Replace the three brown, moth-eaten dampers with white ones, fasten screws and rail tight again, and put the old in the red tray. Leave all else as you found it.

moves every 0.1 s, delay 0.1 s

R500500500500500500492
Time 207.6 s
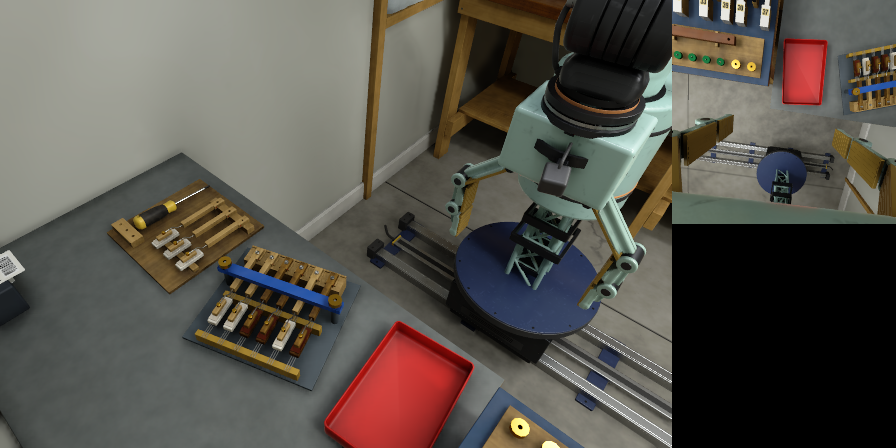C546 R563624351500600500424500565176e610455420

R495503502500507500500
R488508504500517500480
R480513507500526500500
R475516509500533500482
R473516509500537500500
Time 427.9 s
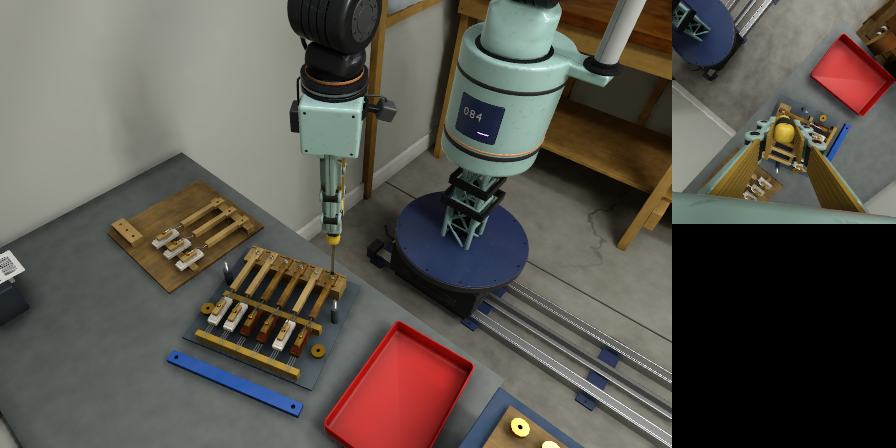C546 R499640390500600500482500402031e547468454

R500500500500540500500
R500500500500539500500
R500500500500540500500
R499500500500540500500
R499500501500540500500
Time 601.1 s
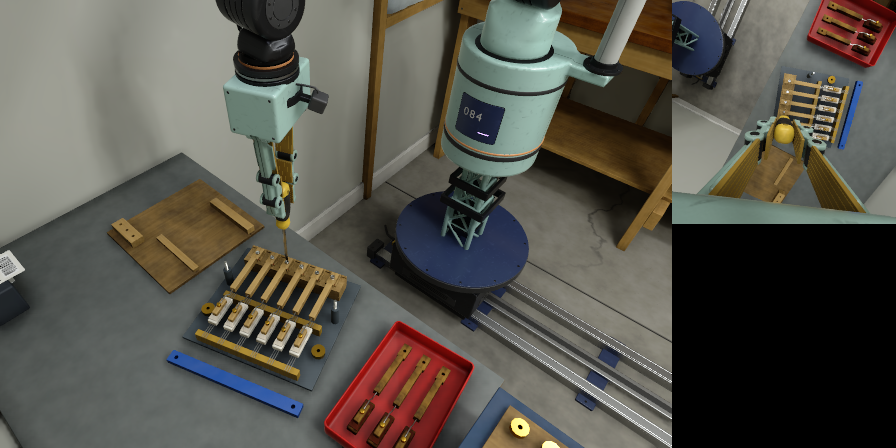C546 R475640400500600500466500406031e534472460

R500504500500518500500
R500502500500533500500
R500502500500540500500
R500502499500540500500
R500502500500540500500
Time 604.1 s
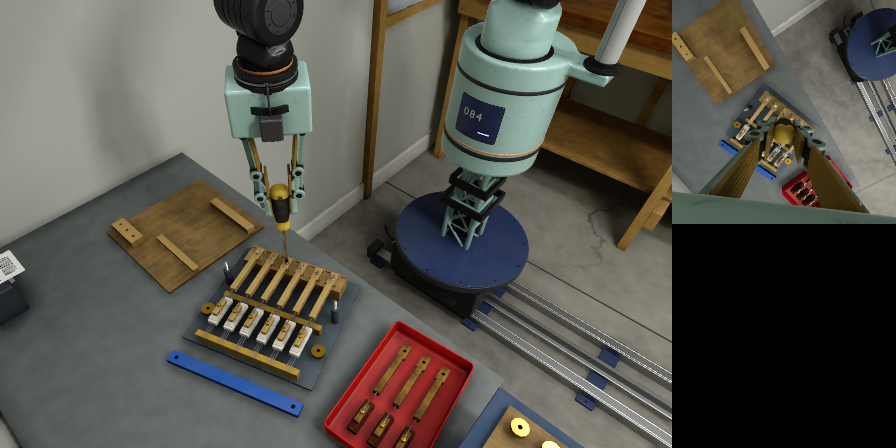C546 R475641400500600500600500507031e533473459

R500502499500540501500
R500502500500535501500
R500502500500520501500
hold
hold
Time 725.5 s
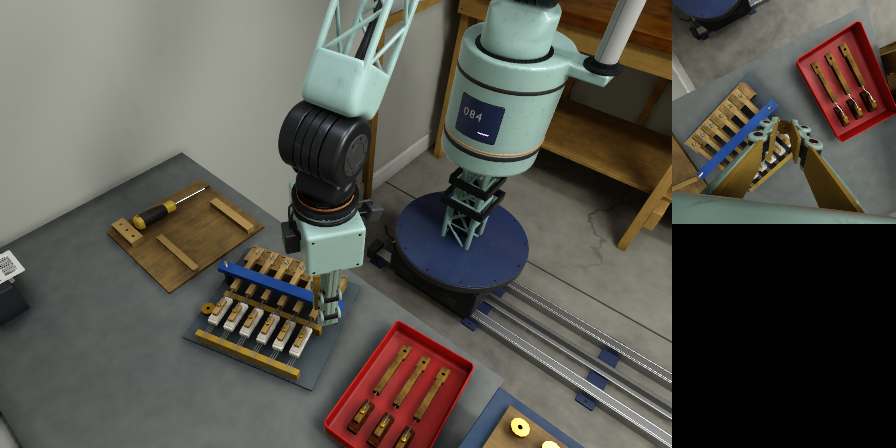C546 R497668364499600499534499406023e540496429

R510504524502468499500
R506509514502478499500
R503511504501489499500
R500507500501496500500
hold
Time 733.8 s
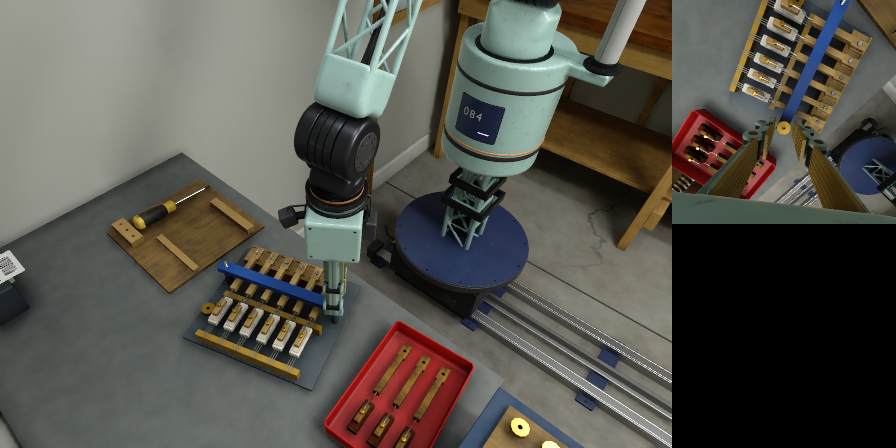C546 R500674372500600500501500600035e539494430

R500500500500461500500
R500500500500461500500
R500500500500461500500
R500500500500461500500
R500500500500461500500
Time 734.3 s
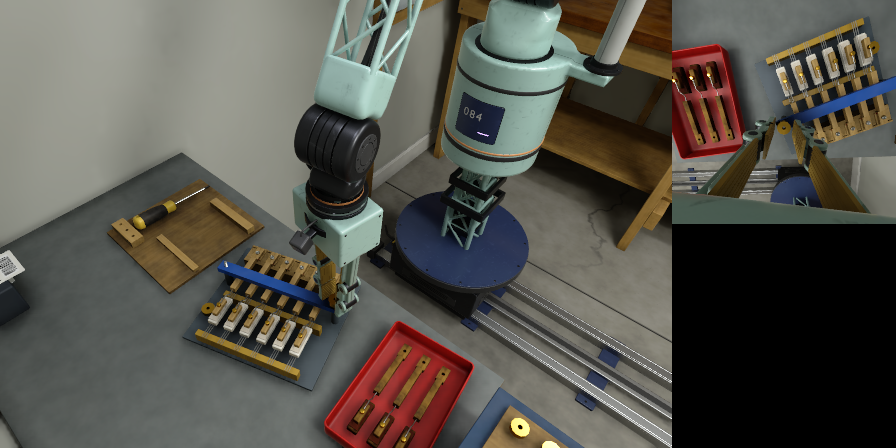C546 R500674372500600500432500573035e539494430

R500500500500460500500
R500500500500461500500
R500500500500461500500
R500501500500461500500
R500500500500461500500
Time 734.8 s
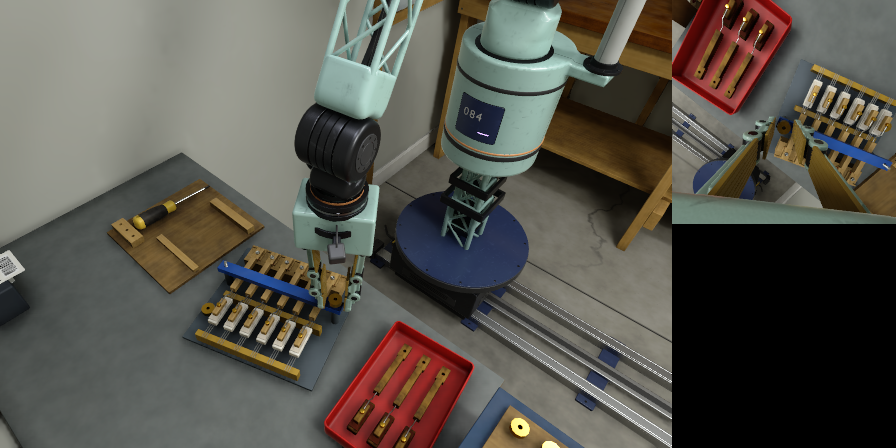C546 R500674372500600500400500506035e539494430

R500500500500460500500
R500500500500460500500
R500500500500461500500
R500500500500461500500
R500500500500461500500
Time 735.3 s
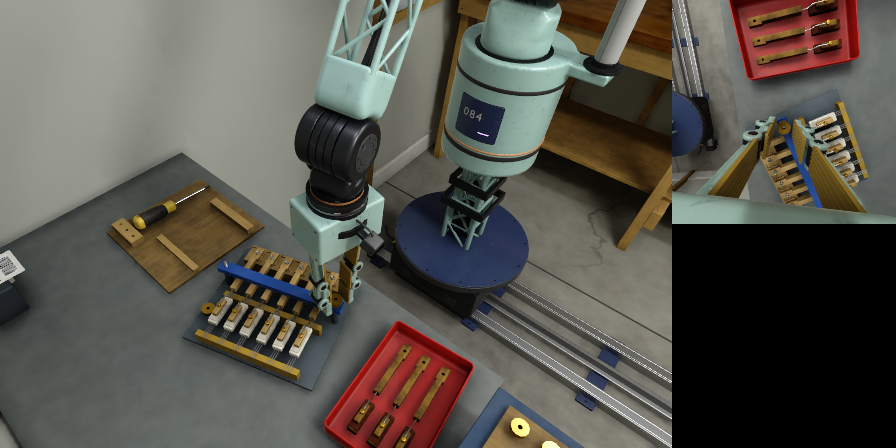C546 R500674372500600500424500435035e539495430

R500500500500466500479
R500500500500481500500
R500500500500495500500
hold
hold
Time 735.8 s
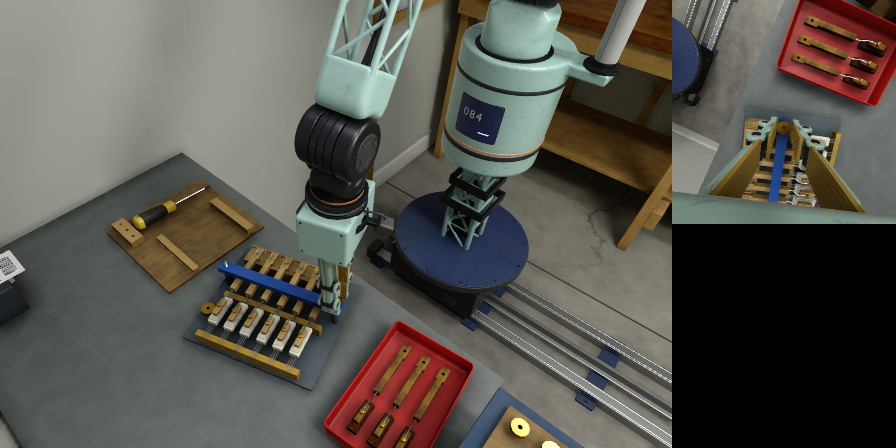C546 R500674372500600500463500407027e539494430

hold
R500500500500505500500
R500500500500520500500
R500500500500534500500
R500500500500539500500
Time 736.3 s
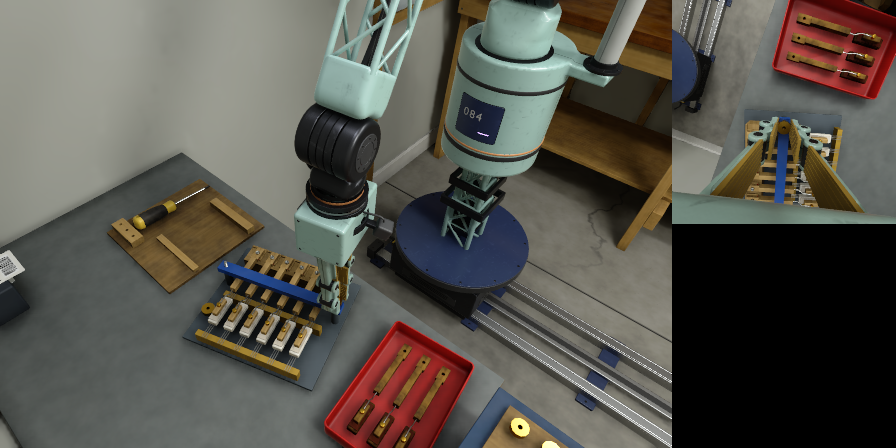C546 R500674372500600500450500413023e539494430

R500500500500539500500
R500500500500539500500
R500500500500540500500
R500500500500539500500
R500500500500539500500
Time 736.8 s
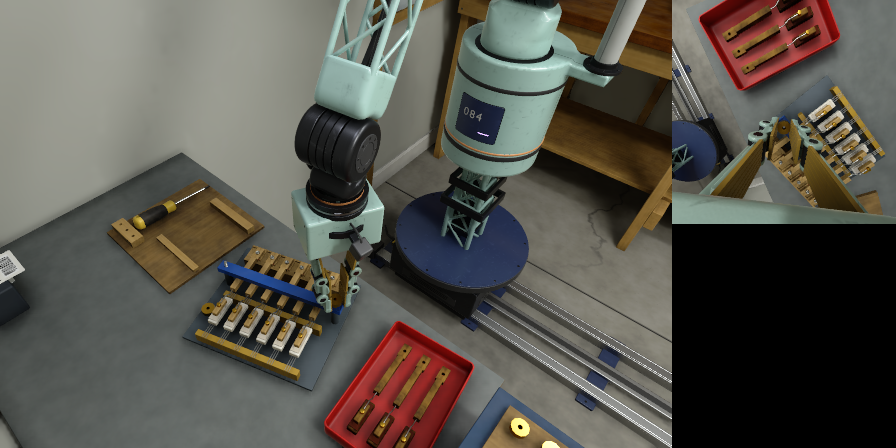C546 R500674372500600500406500465023e539495430

R500500500500539500500
R500500500500539500500
R500500500500539500500
R500500500500540500500
R500500500500540500500
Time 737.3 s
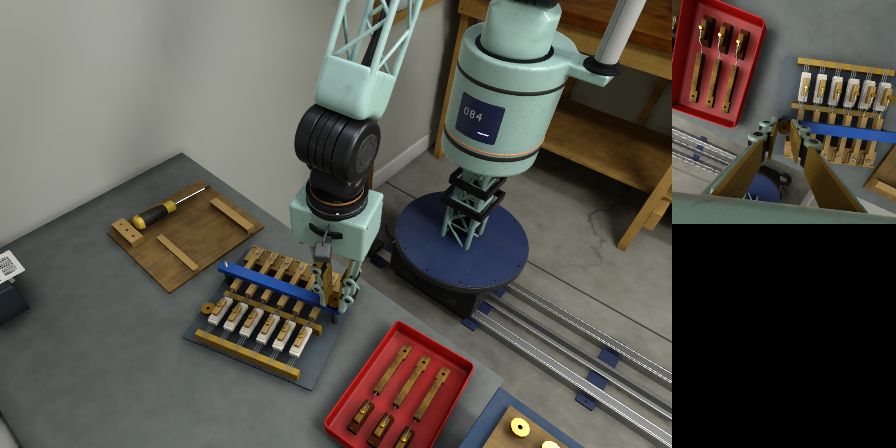C546 R500674372500600500411500546023e539495430

R500500500500539500500
R500500500500539500500
R500500500500539500500
R500500500500539500500
R500500500500540500500
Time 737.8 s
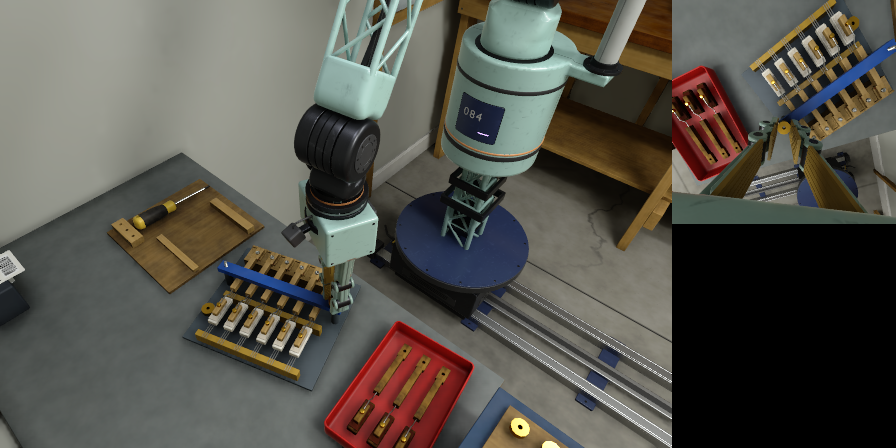C546 R500674372500600500468500595023e539495430

R500500500500539500500
R500500500500539500500
R500500500500540500500
R500500500500540500500
R500500500500539500500
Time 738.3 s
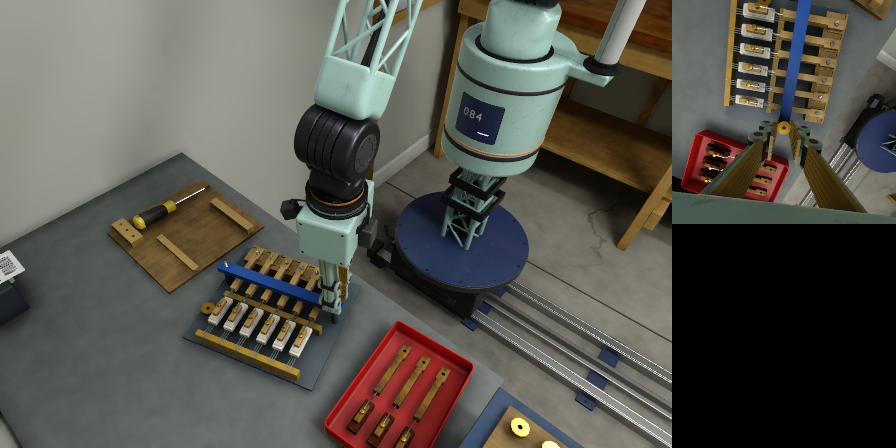C546 R500674372500600500542500591023e539495430

R500500500500539500500
R500500500500540500500
R500500500500539500500
R500500500500539500500
R500500500500539500500
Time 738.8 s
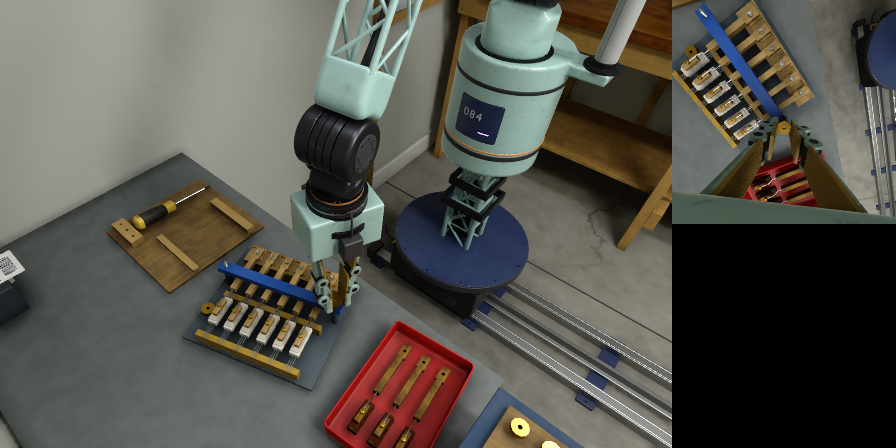C546 R500674372500600500593500536023e539495430

R500500500500539500500
R500500500500540500500
R500500500500532500512
R500500500500516500500
hold
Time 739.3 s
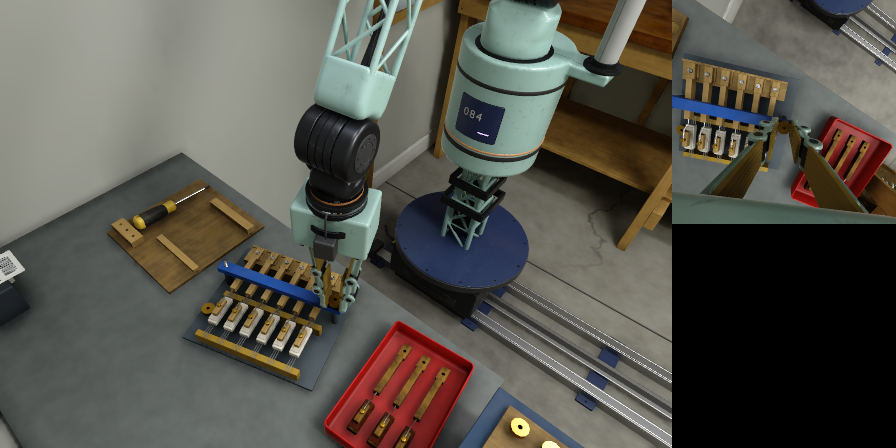C546 R500674372500600500594500465024e539495430

hold
hold
hold
R500500500500482500500
R500500500500465500500
R500500500500460500500
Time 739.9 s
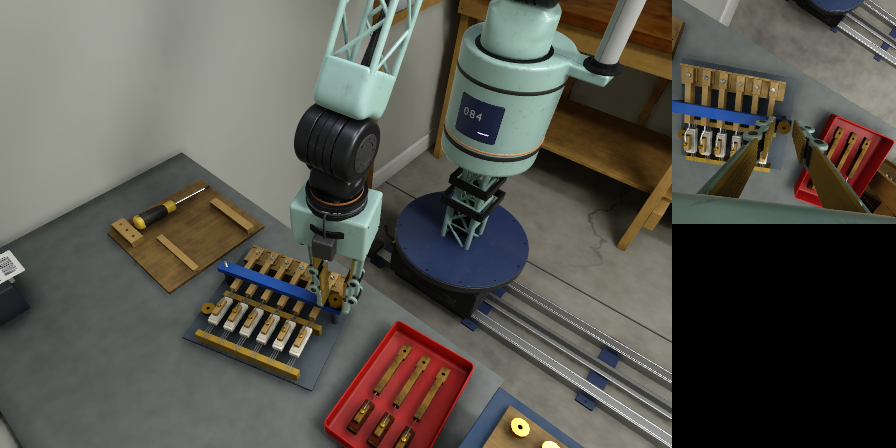C546 R500674372500600500596500473035e539495430

R500500500500460500500
R500500500500460500500
R500500500500461500500
R500500500500462500500
R500500500500461500500
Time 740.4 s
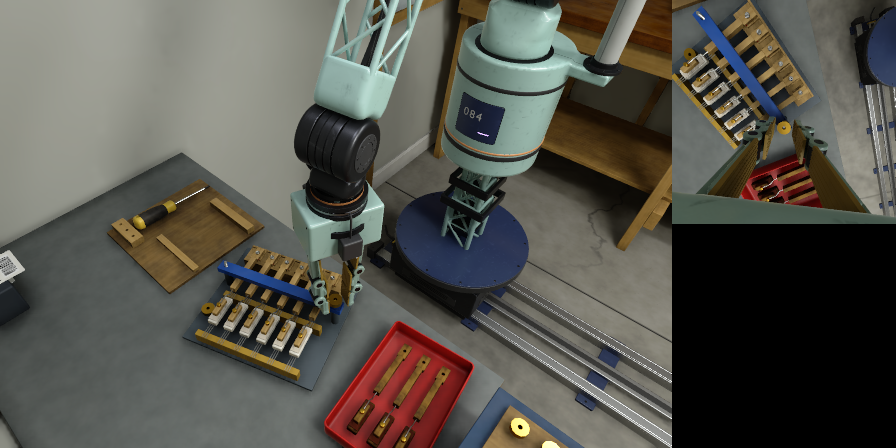C546 R500674372500600500588500547035e539495430

R500500500500461500500
R500500500500460500500
R500500500500460500500
R500500500500460500500
R500500500500460500500
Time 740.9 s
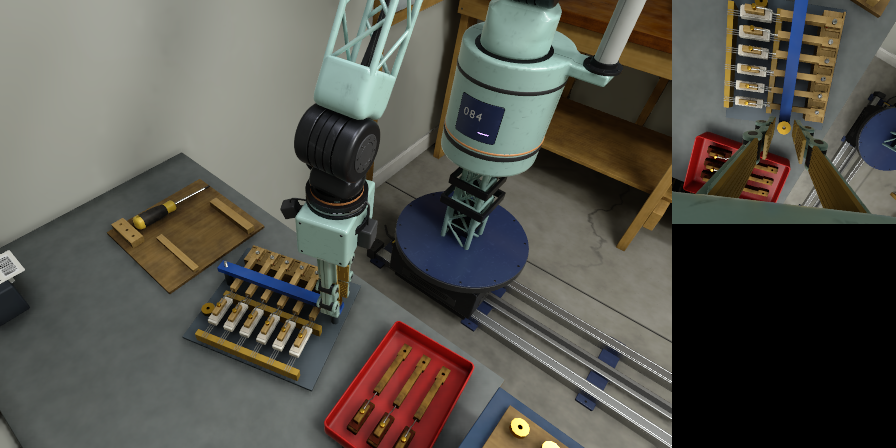C546 R500674372500600500531500595035e539495430

R500500500500460500500
R500500500500459500500
R500500500500459500500
R500500500500460500500
R500500500500460500500
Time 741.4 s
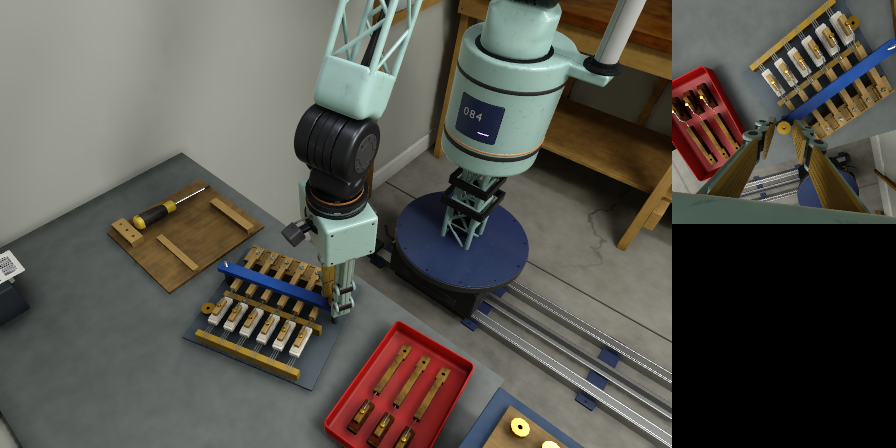C546 R500674372500600500454500589035e539495430

R500500500500460500500
R500500500500460500500
R499500500500460500500
R499500500500460500500
R500500500500460500500
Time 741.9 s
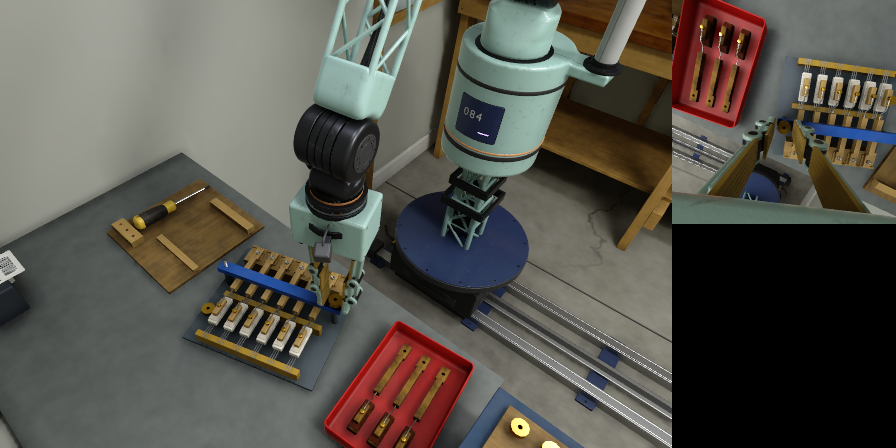C546 R500674372500600500408500538035e539495430

R501500500500461501500
R500500500500461501500
R500500500500462500500
R500500500500461500500
R500500500500461500500
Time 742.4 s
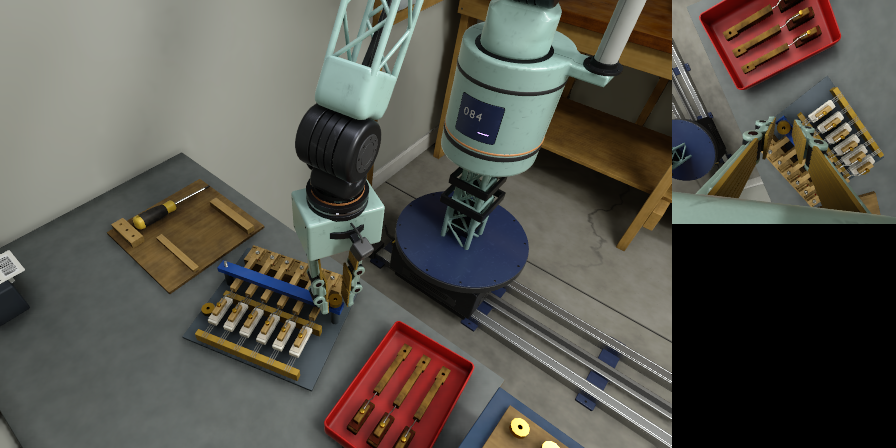C546 R500674372500600500410500457035e539495430

R500500500500462500500
R500500500500462500500
R500500500500461500500
R500500500500461500500
R500500500500461500500
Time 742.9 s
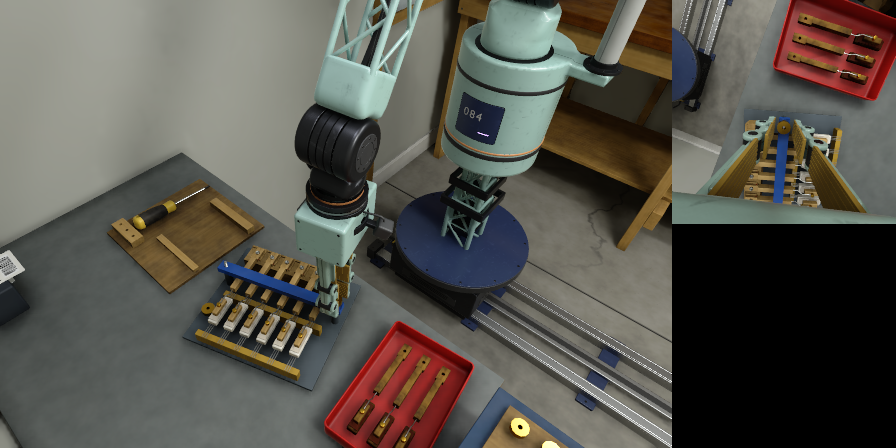C546 R500674372500600500457500410035e539495430

R500500500500461500500
R500500500500461500500
R500500500500467500479
R500500500500482500500
R500500500500495500500
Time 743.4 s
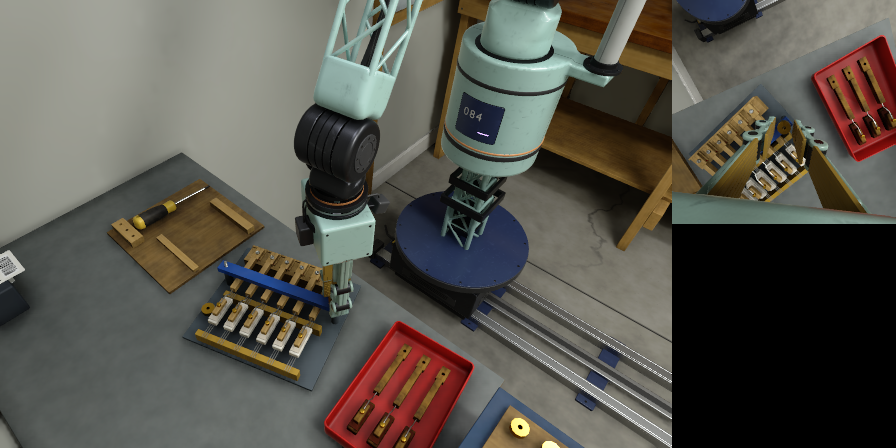C546 R500674372500600500535500406035e539495430

hold
hold
hold
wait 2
R500500500500517500500
R500500500500534500500
